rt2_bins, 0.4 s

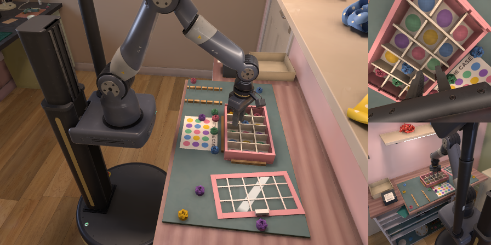R 516 -23 83, 0 0 -100, -58 -81 0, 27. Base. Camera 391 -793 734, -8 75 -66, 99 10 0

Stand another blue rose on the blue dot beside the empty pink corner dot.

0 86 77 128 129 128 175 193 128 128 128
